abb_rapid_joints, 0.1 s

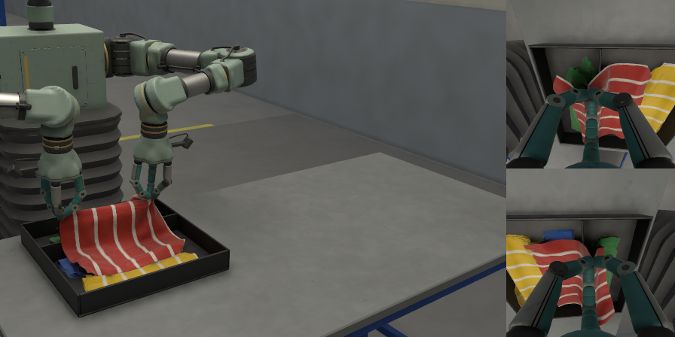R joints 95 32 -100 113 -115 99 81, 424 -115 112, -8 0 -100, -86 50 7, 0, tips 0 -4 146, 6 9 146, -8 1 140. L joints 93 30 -98 112 -116 101 81, 422 104 111, -9 0 -100, 86 50 -8, 2, tips 0 4 146, 3 -9 146, -13 -5 144. Torso joints 395. Base. Camera 1600 -496 655, -75 57 -34, 59 80 4
T_ROB_R: MoveAbsJ [94.8,31.5,-100.1,113.4,-115.3,98.5,81.0], vmax, fine, tool0;
T_ROB_R: g_MoveTo 0.0;
T_ROB_R: Set_thumb [0.0,-3.5,145.8];
T_ROB_R: Set_index [6.4,8.6,146.4];
T_ROB_R: Set_middle [-7.8,0.9,140.4];
T_ROB_L: MoveAbsJ [93.2,30.0,-98.2,112.5,-116.3,100.5,80.6], vmax, fine, tool0;
T_ROB_L: g_MoveTo 1.9;
T_ROB_L: Set_thumb [0.0,3.6,145.9];
T_ROB_L: Set_index [3.3,-8.9,145.7];
T_ROB_L: Set_middle [-12.8,-4.8,143.7];
Set_torso [394.8];
Set_base [0.0,0.0,0.0];

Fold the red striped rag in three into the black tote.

T_ROB_R: MoveAbsJ [94.7,30.5,-100.5,108.3,-112.9,99.0,75.9], vmax, fine, tool0;
T_ROB_R: g_MoveTo 23.1;
T_ROB_R: Set_thumb [0.0,19.2,129.0];
T_ROB_R: Set_index [-22.5,-13.3,120.1];
T_ROB_R: Set_middle [11.1,-6.4,126.8];
T_ROB_L: MoveAbsJ [93.2,28.9,-98.7,107.1,-114.0,101.1,75.8], vmax, fine, tool0;
T_ROB_L: g_MoveTo 24.2;
T_ROB_L: Set_thumb [0.0,-20.0,129.0];
T_ROB_L: Set_index [-22.8,13.1,120.0];
T_ROB_L: Set_middle [12.9,7.6,125.3];
Set_base [0.0,0.2,0.0];
